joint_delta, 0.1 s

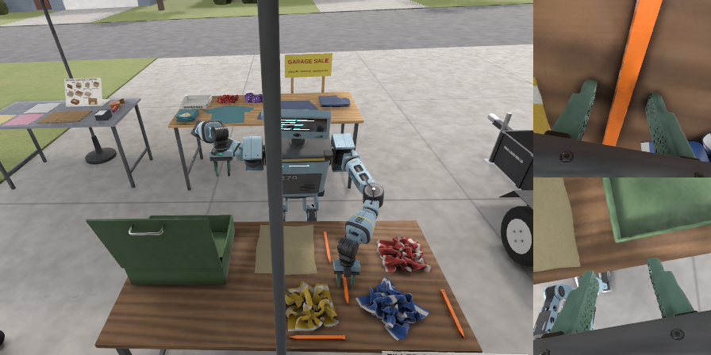R joints 80 120 -12 137 -53 91 -146, 256 -390 370, 30 0 -95, 1 -100 0, 50. L joints 107 21 -99 59 -96 70 -145, 659 186 14, 14 1 -99, 8 100 2, 50. Torso joints 416. Base. Camera 1625 -99 1265, -83 -4 -56, -2 100 -5

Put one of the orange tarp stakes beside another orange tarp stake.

L503502501504501503502500 B500500500
